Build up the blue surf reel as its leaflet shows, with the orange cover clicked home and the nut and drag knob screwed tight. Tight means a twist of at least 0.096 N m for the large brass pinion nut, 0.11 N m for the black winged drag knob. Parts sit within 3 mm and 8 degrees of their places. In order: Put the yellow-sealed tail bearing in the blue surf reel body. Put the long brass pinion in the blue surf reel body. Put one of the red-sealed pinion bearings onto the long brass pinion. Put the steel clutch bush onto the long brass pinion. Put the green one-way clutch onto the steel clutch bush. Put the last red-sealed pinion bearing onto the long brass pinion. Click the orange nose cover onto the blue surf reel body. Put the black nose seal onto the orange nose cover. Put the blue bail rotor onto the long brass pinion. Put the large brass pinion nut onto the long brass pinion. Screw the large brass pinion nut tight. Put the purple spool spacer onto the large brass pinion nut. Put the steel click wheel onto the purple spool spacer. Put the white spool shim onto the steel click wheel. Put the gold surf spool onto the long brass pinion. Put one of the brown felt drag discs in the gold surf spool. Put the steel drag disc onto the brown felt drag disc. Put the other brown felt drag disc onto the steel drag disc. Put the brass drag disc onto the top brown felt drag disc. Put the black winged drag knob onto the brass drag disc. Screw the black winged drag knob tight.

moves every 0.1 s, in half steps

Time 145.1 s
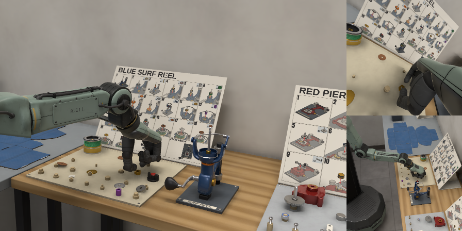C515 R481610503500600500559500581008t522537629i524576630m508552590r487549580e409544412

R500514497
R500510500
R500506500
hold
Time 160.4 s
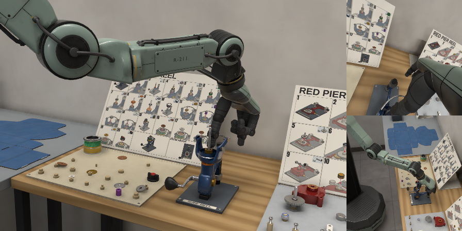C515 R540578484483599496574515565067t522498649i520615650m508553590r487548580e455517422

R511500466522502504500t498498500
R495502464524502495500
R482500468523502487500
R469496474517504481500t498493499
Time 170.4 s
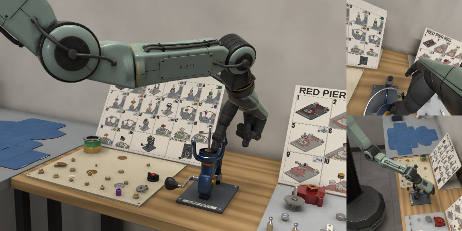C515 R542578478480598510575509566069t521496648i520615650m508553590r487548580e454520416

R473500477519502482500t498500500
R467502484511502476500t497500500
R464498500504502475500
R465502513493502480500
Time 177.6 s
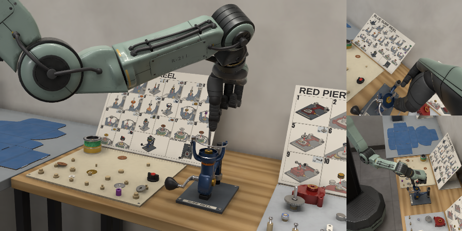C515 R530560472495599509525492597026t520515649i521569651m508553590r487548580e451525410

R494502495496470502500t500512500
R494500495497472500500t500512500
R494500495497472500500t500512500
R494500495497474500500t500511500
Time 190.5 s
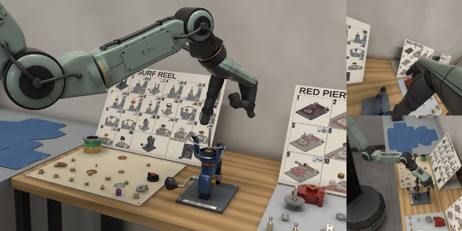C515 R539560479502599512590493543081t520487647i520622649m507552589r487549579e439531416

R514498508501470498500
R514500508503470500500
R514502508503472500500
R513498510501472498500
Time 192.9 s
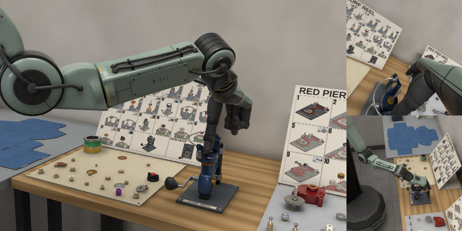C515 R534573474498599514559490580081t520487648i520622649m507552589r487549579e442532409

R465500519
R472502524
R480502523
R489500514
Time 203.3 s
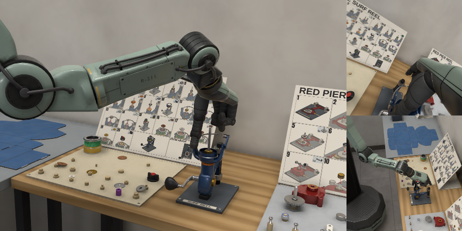C515 R527572480498599514559490580081t520487647i520622649m507552589r487549579e437534411

R500462500
R491438498
R476426495t500506501i500498500
R446450489497502500500t500509501i500495500
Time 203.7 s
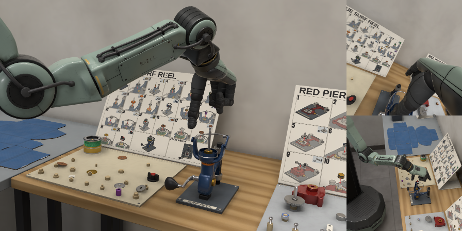C515 R524559480499599514560490580076t520490648i520619650m507552589r487549579e437534411

R415490483494504501500t500512501i500492500
R405530483493504502500t500511500i500493499
R412558483493502502500t500511500
R421574485493502502500t500511500i500495499
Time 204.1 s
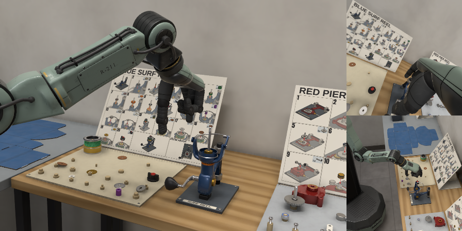C515 R504567475499600509562494578057t520505649i520609650m507552589r487549579e422542406

R428580485494502501500t500510497i500493500
R427580487496502502500t500510490i500491496
R428580485496502502500t501511484i500490490
R428580485496502499500t502509483i501490485
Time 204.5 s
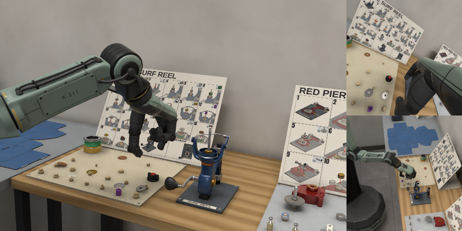C515 R488585472498600506563497577036t521519636i520596643m507552589r487549579e405548399

R431578485496502499500t502506489i502491484
R434576487496502502500t501507495i502491490
R440574489496502502500t501508499i502491496
R459560491t500510500i501490500
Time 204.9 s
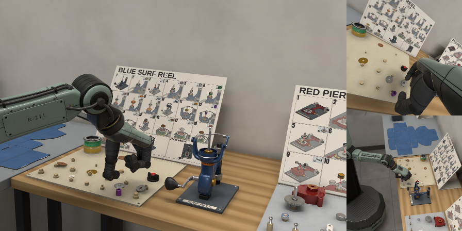C515 R474601469498600502565500576021t522528629i523584631m507552589r487549579e391549391

R476540495t500506500i501489500
R490520497t500504500i501495500
Rt500504500i501494500
R502500501t500507500
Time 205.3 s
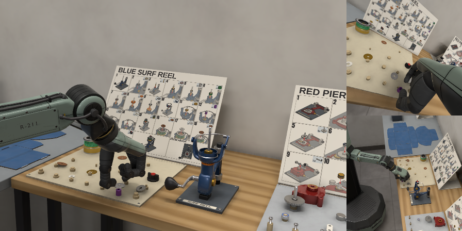C515 R472605468498600503565499576010t522535629i524576631m507552589r487549579e389549389

Rt500497499i500496499m500500499r500500499
R500500500t500497499i500498499m501500500r500500501
Rt500499500
Rt500503500r500500501
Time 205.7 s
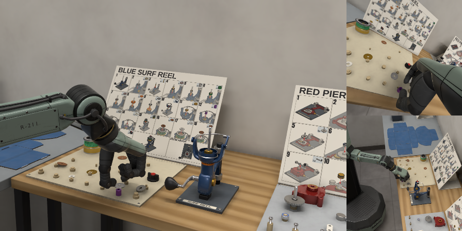C515 R472605468498600503565499576010t522534629i524573630m508552589r487549580e389549389

Rt500504500
Rt500501500
Rt500502499i500497499m500500498r500500498
Rt500502500i500500501m499500501r500500499
Rt500501500i500499500m499500500
Rt500503499i500498499m500500498r500500498
Rt500501500i500501500m500501501r500500501
hold
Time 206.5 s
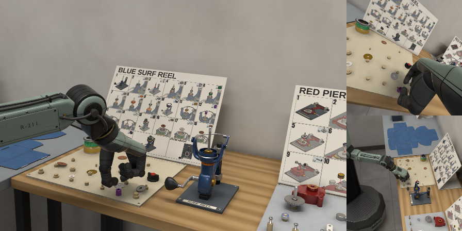C515 R472605468498600503565499576003t522540628i524572630m508552588r487549579e389549389

hold
R500512500
R500522500
R498522499497500500500
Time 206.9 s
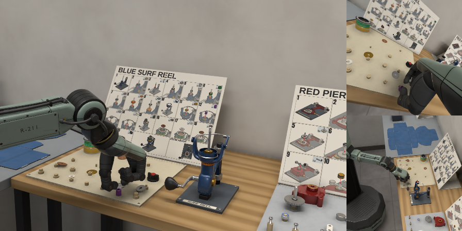C515 R472608468498600502565500576005t522539628i524573631m508553590r487549580e389549389

R500516500
R500510500
hold
hold
Rt500501500i500498500
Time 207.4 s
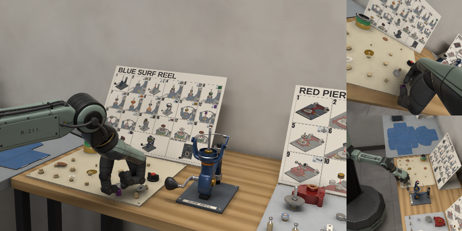C515 R472610468498600501565500576005t522539628i524573631m508553590r487549580e389549389

Rt500504500i500495500
hold
Rt500504500i501495500
Rt500503500i501495500
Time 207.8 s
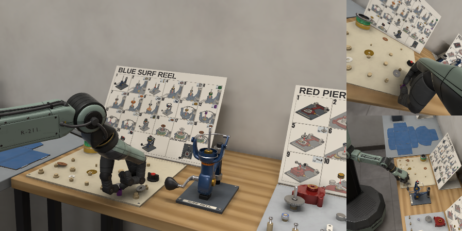C515 R472610468498600501565500576000t522543629i524569631m508553590r487549580e389549389

Rt500500499i500498499m500500499r500500499
Rt500502498i500497497m500499496r500500496
hold
Rt501505498i501496498m500500496r500500496
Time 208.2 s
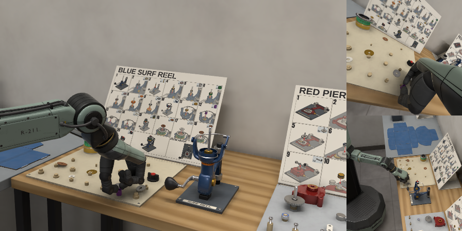C515 R472610468498600501565500576000t522542628i524568630m508552586r487549576e389549389

R500496500m500500496r500500497
R500492500m500500496r500500497
R500486500m500500496r500500497
R500480500m500500496r500501497
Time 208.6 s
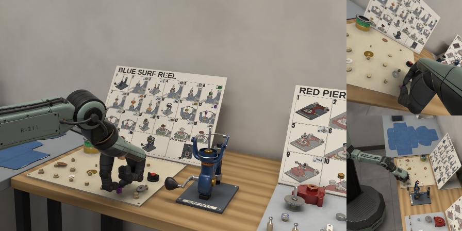C515 R472608468498600501565500576000t522542629i525569631m508552581r487549572e389549389

R500476500
R500474500m500501497r500501498
R500478500
R502482501r500501498
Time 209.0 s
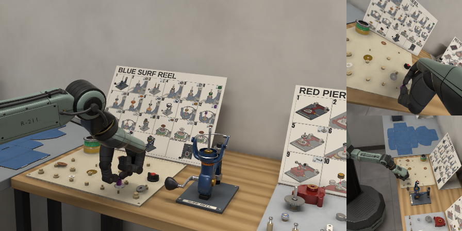C515 R472602468498600501565500576000t522542629i525569631m508553578r487550570e389549389

hold
R500498500
hold
hold
R508486499500498500500
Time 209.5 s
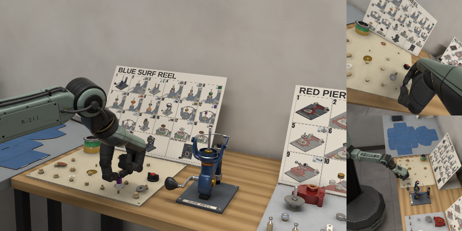C515 R472601468498600501564501577000t522542629i525569631m508553578r487551569e389549389

R518470499500496500500
R533450500500492500500
R544436501500490500500
R556426503500486500500
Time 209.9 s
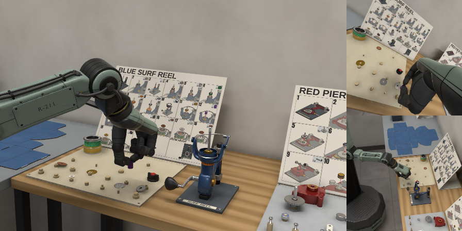C515 R480589468498600502559500581000t522542629i525569631m508553578r487551569e395549393

R560424501500484500500
R564422501500482500500
R566424500499480502500
R567426501499480502500
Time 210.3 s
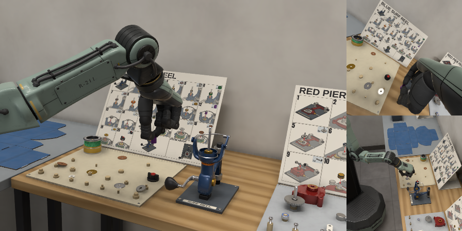C515 R495572469498600501547500588000t522542629i525569631m508553578r487551569e412546401

R567426501500480500500
R573432500500482500500
R578440500500484500500
R583458500500484500500
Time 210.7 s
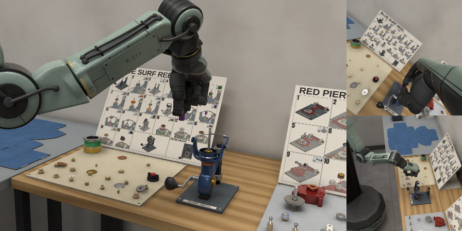C515 R511558469498600501534500594000t522542629i525569631m508553578r487551569e432537407

R584476502500486500500
R573488500500492500500
R553494500500496500500
R530498500500498497500
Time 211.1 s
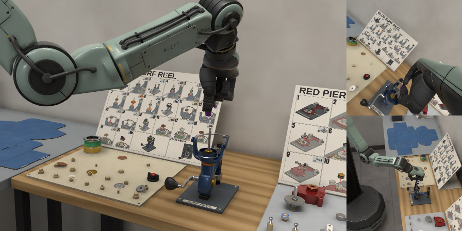C515 R525556469497600500528501596000t522542629i525569631m508553578r487551569e447528410

R513500500
hold
hold
hold
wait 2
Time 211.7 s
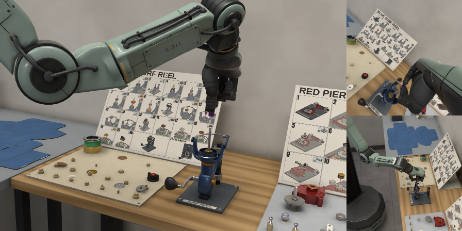C515 R527556469498600500528500596000t522542629i525569631m508553578r487551569e448527411

hold
hold
R502510501498500503500
R502522501497500508500
R502526501497500508500
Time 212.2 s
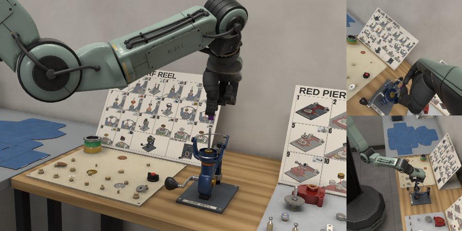C515 R527559469495600499528503596000t522542629i525569631m508553578r487551569e449526411

R500524500
R500518500
R500516500
R500516500
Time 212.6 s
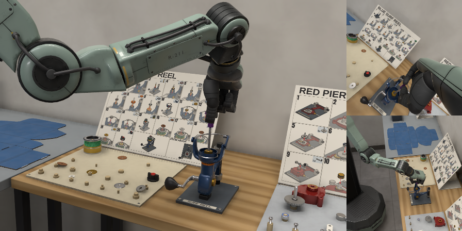C515 R527563469494600498528504596000t522542629i525569631m508553578r487551569e449526411

R500518500
R500528500
R500538500
R500540500
